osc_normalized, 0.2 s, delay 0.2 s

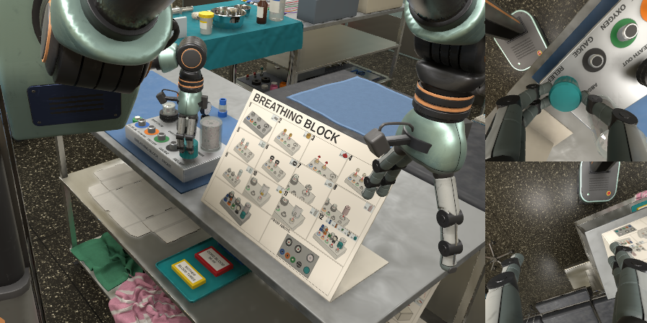R 410 -386 363, 0 0 -100, 0 100 0, 126, tips 0 -75 146, 12 74 147, -12 74 147. L 327 337 98, -3 -2 -100, 46 89 -3, 39, tips 0 28 145, 12 -28 147, -12 -28 147. Base. Camera 20 -787 736, 32 80 -51, 94 -35 6

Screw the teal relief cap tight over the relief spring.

[0.000, 0.000, 0.000, 0.000, 0.000, 0.000, -1.00, 0.000, 0.000, 0.000, 0.000, 0.000, 0.000, 0.000, 0.000, 0.000, 0.000, 0.000, 0.000, 0.000, 0.000, 0.000, 0.36, 0.000, 0.113, 0.030, 0.000, -0.093, 0.020, 0.000, -0.098, 0.020, 0.000, 0.000, 0.000]
